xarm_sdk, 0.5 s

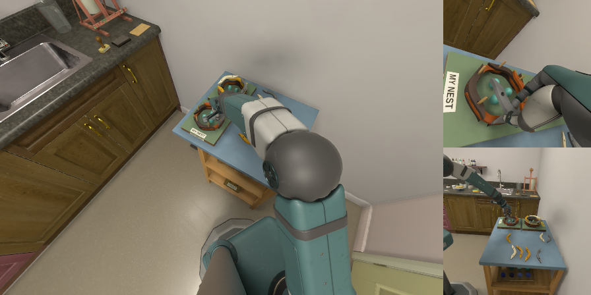R 173 662 119, 3 0 -100, 14 99 0, 4, tips 17 33 125, 16 60 125, 6 44 69. Base. Head 62 63. Camera -31 229 740, 21 40 -89, 88 -47 0
arm.set_servo_cartesian([172.9, 662.1, 119.2, 180.0, 1.9, 171.7])
arm.set_gripper_position(38)
arm.move_thumb(16.6, 33.0, 124.5)
arm.move_index(15.6, 60.4, 125.5)
arm.move_middle(6.3, 44.2, 69.5)
base.move(0.0, 0.0, 0.0)
head.move(62.1, 63.0)

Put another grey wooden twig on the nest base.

arm.set_servo_cartesian([159.4, 660.0, 116.2, 180.0, 2.0, 173.1])
arm.set_gripper_position(0)
arm.move_thumb(16.2, 36.9, 123.6)
arm.move_index(16.3, 57.1, 124.8)
arm.move_middle(6.2, 44.0, 70.1)
